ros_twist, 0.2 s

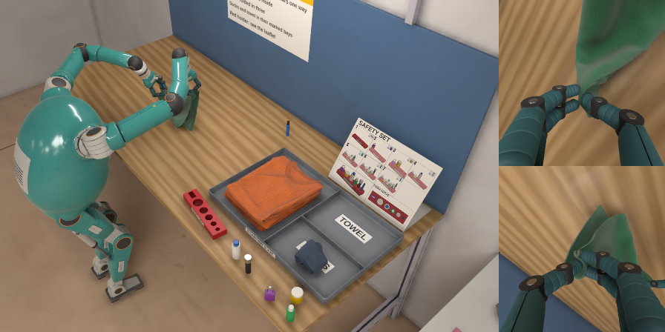R 622 -4 212, 24 11 -96, -85 51 -16, 0, tips 0 -7 142, 12 7 144, -12 8 144. L 562 211 113, 46 -7 -89, -78 -51 -36, 0, tips 0 7 142, 12 -9 146, -12 -11 146. Base. Camera -298 -1716 1488, 44 59 -68, 80 -60 -1

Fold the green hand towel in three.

right_twist: {linear: {x: 0.001, y: 0.000, z: 0.014}, angular: {x: -0.01, y: 0.00, z: -0.02}}
right_gripper: {position: 0.000}
right_thumb: {thumb_x: 0.000, thumb_y: 0.000, thumb_z: 0.000}
right_index: {index_x: 0.000, index_y: 0.000, index_z: 0.000}
right_middle: {middle_x: 0.000, middle_y: 0.000, middle_z: 0.000}
left_twist: {linear: {x: 0.007, y: 0.001, z: -0.015}, angular: {x: -0.03, y: -0.01, z: 0.03}}
left_gripper: {position: 0.000}
left_thumb: {thumb_x: 0.000, thumb_y: 0.000, thumb_z: 0.000}
left_index: {index_x: 0.000, index_y: 0.000, index_z: 0.000}
left_middle: {middle_x: 0.000, middle_y: 0.000, middle_z: 0.000}
cmd_vel: {linear: {x: 0.000, y: 0.000}, angular: {z: 0.00}}
